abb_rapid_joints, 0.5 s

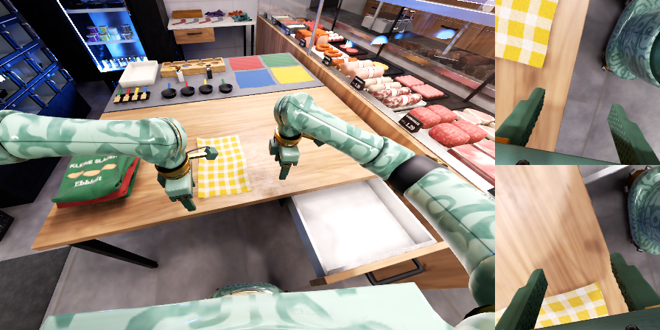R joints 66 29 -62 102 115 -134 23, 470 -137 923, 0 -1 -100, -100 0 0, 66. L joints 99 39 -103 123 113 -94 31, 381 137 933, -2 -1 -100, -99 -16 2, 66. Torso joints 322. Base. Head -4 52. Camera 147 -6 1351, 62 -4 -78, -7 -100 0
T_ROB_R: MoveAbsJ [66.2,29.5,-61.8,102.5,114.7,-134.4,22.5], vmax, fine, tool0;
T_ROB_R: g_MoveTo 66.2;
T_ROB_L: MoveAbsJ [98.7,39.1,-103.3,122.9,113.2,-94.2,31.5], vmax, fine, tool0;
T_ROB_L: g_MoveTo 66.3;
Set_torso [322.0];
Set_base [0.0,0.0,0.0];
Set_head [-4.1,51.6];

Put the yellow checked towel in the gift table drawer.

Set_base [55.7,10.1,4.5];
